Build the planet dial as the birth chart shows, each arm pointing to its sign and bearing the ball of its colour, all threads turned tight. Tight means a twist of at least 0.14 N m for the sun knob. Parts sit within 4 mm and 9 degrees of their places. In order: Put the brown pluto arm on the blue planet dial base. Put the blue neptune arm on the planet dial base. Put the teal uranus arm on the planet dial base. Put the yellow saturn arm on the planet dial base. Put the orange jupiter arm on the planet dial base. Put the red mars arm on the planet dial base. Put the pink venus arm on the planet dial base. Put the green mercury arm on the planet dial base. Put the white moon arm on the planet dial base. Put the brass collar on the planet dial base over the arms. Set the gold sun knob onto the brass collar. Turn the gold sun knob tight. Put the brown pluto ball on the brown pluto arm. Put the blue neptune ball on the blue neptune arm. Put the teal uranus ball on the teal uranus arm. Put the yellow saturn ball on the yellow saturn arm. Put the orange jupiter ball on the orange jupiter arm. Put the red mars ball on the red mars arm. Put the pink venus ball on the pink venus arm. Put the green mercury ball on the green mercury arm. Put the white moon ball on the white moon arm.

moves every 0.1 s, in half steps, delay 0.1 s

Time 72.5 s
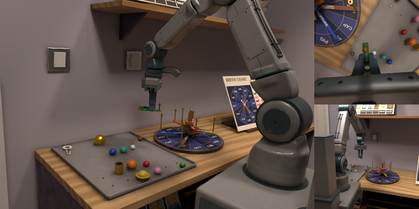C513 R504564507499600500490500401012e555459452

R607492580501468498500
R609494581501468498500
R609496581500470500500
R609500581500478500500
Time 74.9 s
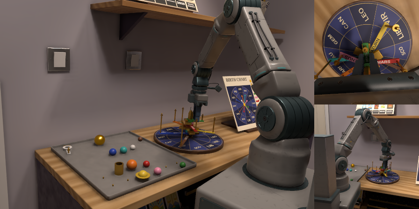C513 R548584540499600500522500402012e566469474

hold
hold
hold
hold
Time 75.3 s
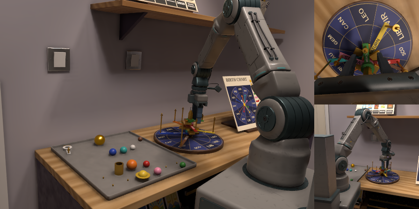C513 R548584540500600500522500402049e566469474

R486476497
R468456492500502500500
R430450482500508500500
R397462475500518500500
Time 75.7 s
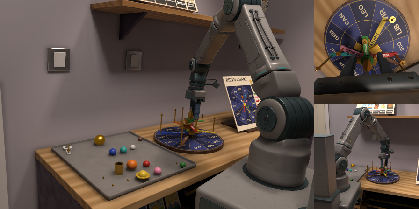C513 R542578539500600500519500402049e564467471

R375472470499528502500
R372480463499536502500
R373486462502542501500
R373490462502544501500
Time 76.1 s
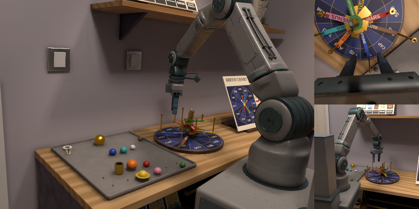C513 R516573532499600501495501400049e552467465

R375494458501544503500
R377498457501544503500
R376500456501544503500
R375502454499544502500
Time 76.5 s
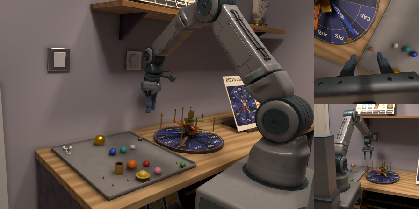C513 R490572522499600502465501406049e539471460

R376506452499544502500
R378508448501544503500
R377510446501544503500
R378512444501544503500
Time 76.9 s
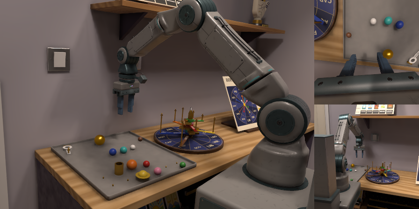C513 R464574512498600502437501422049e525480455

R381518443501544503500
R383522442501544503500
R384528441501542503500
R387536440500538504500
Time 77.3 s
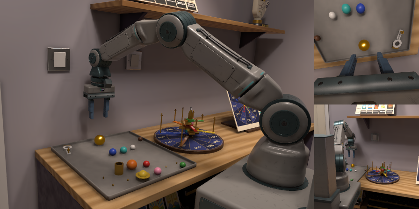C513 R440578499498600504416500445049e511493449

R393550441500528504500
R408560447499520502500
R436566462
R466558479
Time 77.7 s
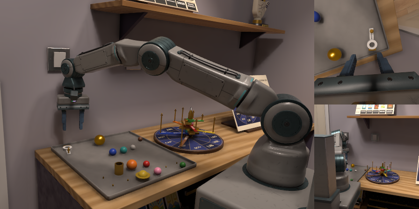C513 R421590488497600504409499459049e500514447

R488534493
hold
hold
R500498500
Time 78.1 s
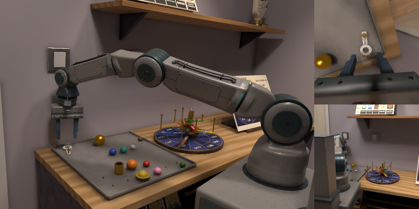C513 R420594487497600504409498459049e499518447

R500502500
R501524498
R504548497
R502556496
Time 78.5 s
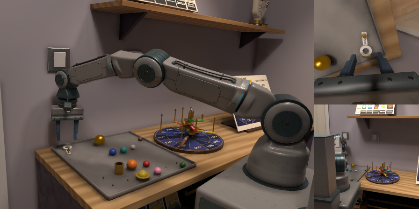C513 R420599487497600503409498459049e499519447

R501546498
R500526500
hold
hold
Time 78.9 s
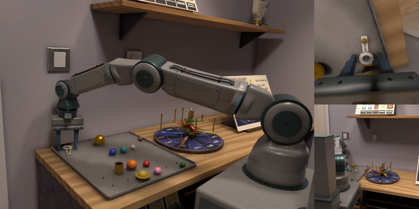C513 R420605487496600504409498458049e498522447

hold
R500500500500500500460
R500500500500500500460
R500500500500500500460
R500500500500500500490
